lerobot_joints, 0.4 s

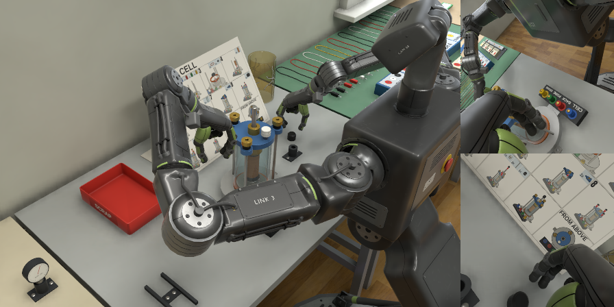R joints 89 64 -104 124 52 -53 54, 445 -204 54, -1 0 -100, 94 34 -1, 38, tips 15 21 125, 24 73 126, 6 73 125, -10 40 66, -21 39 59. L joints 106 72 -81 107 138 -98 -64, 328 276 272, 0 1 -100, 35 94 1, 35, tips 15 -21 125, 24 -72 125, 7 -72 125, -10 -41 65, -21 -39 60. Torso joints 364. Base. Camera -288 909 965, 53 -59 -62, -74 -67 1
{"right_j1.pos": 89.1, "right_j2.pos": 63.6, "right_j3.pos": -103.9, "right_j4.pos": 124.1, "right_j5.pos": 51.8, "right_j6.pos": -53.0, "right_j7.pos": 54.3, "right_grip.pos": 39, "right_thumb_x.pos": 14.7, "right_thumb_y.pos": 20.6, "right_thumb_z.pos": 124.7, "right_index_x.pos": 23.8, "right_index_y.pos": 73.4, "right_index_z.pos": 125.6, "right_middle_x.pos": 6.3, "right_middle_y.pos": 73.1, "right_middle_z.pos": 124.8, "right_ring_x.pos": -9.7, "right_ring_y.pos": 40.2, "right_ring_z.pos": 66.0, "right_little_x.pos": -21.3, "right_little_y.pos": 39.1, "right_little_z.pos": 59.2, "left_j1.pos": 106.4, "left_j2.pos": 72.4, "left_j3.pos": -81.3, "left_j4.pos": 106.9, "left_j5.pos": 137.5, "left_j6.pos": -97.7, "left_j7.pos": -64.0, "left_grip.pos": 37, "left_thumb_x.pos": 15.3, "left_thumb_y.pos": -21.3, "left_thumb_z.pos": 124.5, "left_index_x.pos": 24.1, "left_index_y.pos": -71.8, "left_index_z.pos": 125.1, "left_middle_x.pos": 6.5, "left_middle_y.pos": -71.8, "left_middle_z.pos": 125.2, "left_ring_x.pos": -10.0, "left_ring_y.pos": -40.7, "left_ring_z.pos": 65.5, "left_little_x.pos": -21.1, "left_little_y.pos": -38.6, "left_little_z.pos": 59.7, "t1.pos": 363.8, "forward.pos": 0.0, "left.pos": 0.0, "turn_left.pos": 0.0}

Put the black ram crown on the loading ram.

{"right_j1.pos": 88.3, "right_j2.pos": 63.3, "right_j3.pos": -104.0, "right_j4.pos": 123.9, "right_j5.pos": 50.7, "right_j6.pos": -52.8, "right_j7.pos": 55.0, "right_grip.pos": 40, "right_thumb_x.pos": 14.7, "right_thumb_y.pos": 20.7, "right_thumb_z.pos": 124.8, "right_index_x.pos": 23.5, "right_index_y.pos": 73.7, "right_index_z.pos": 124.9, "right_middle_x.pos": 6.3, "right_middle_y.pos": 73.2, "right_middle_z.pos": 124.8, "right_ring_x.pos": -9.8, "right_ring_y.pos": 40.4, "right_ring_z.pos": 65.7, "right_little_x.pos": -20.7, "right_little_y.pos": 39.1, "right_little_z.pos": 58.9, "left_j1.pos": 106.4, "left_j2.pos": 72.4, "left_j3.pos": -81.3, "left_j4.pos": 106.9, "left_j5.pos": 137.5, "left_j6.pos": -97.7, "left_j7.pos": -64.0, "left_grip.pos": 37, "left_thumb_x.pos": 15.3, "left_thumb_y.pos": -20.8, "left_thumb_z.pos": 124.5, "left_index_x.pos": 24.1, "left_index_y.pos": -72.4, "left_index_z.pos": 125.1, "left_middle_x.pos": 6.5, "left_middle_y.pos": -71.8, "left_middle_z.pos": 125.2, "left_ring_x.pos": -10.0, "left_ring_y.pos": -40.7, "left_ring_z.pos": 65.7, "left_little_x.pos": -20.7, "left_little_y.pos": -38.6, "left_little_z.pos": 59.7, "t1.pos": 363.8, "forward.pos": 0.0, "left.pos": 0.0, "turn_left.pos": 0.0}
